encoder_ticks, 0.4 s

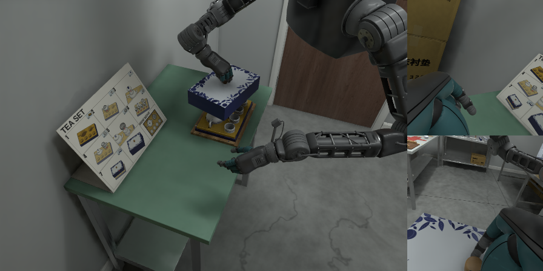R joints 31 39 -45 112 93 -100 -49, 319 -127 216, -32 -15 -93, -42 91 0, 9, tips 15 30 124, 15 63 125, 7 45 63, -10 43 56. L joints -20 38 -7 119 34 -26 66, 476 215 175, 35 -76 -55, -91 -42 0, 35, tips 15 -12 124, 15 -81 125, 6 -43 74, -10 -40 66. Torso joints 475. Base. Camera 810 802 970, -27 -64 -72, -92 40 0
2404,2495,1534,3318,3104,912,1491,9,15,30,124,15,63,125,7,45,63,-10,43,56,1817,2479,1972,3405,2434,1748,2801,35,15,-12,124,15,-81,125,6,-43,74,-10,-40,66,475,0,0,2048

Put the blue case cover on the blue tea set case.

2482,2465,1386,3246,3102,909,1357,0,18,61,111,21,35,112,7,45,63,-10,43,56,1816,2479,1972,3406,2435,1748,2801,35,15,-12,124,15,-81,125,6,-44,74,-10,-40,65,474,0,0,2048
